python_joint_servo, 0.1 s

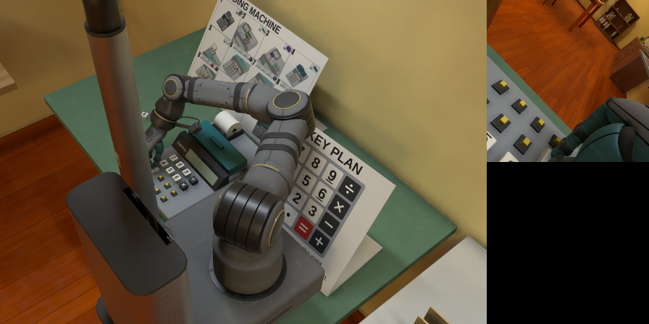R joints -26 88 74 87 -49 63 -80, 92 424 57, 0 0 -100, -100 3 0, 0, tips 13 32 105, 16 42 105, 6 36 58. Torso joints 587. Base. Camera -298 -434 1101, 41 52 -75, 79 -61 1
arm.servo_j([-0.451, 1.536, 1.291, 1.521, -0.859, 1.098, -1.403])
arm.gripper.move(0.000)
arm.move_thumb(0.013, 0.032, 0.105)
arm.move_index(0.016, 0.042, 0.105)
arm.move_middle(0.006, 0.036, 0.058)
torso.move(0.587)
base.move(0.000, 0.000, 0.000)

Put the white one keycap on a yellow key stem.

arm.servo_j([-0.436, 1.530, 1.304, 1.537, -0.864, 1.102, -1.386])
arm.move_thumb(0.013, 0.033, 0.104)
arm.move_index(0.015, 0.041, 0.104)
arm.move_middle(0.006, 0.036, 0.059)
torso.move(0.585)
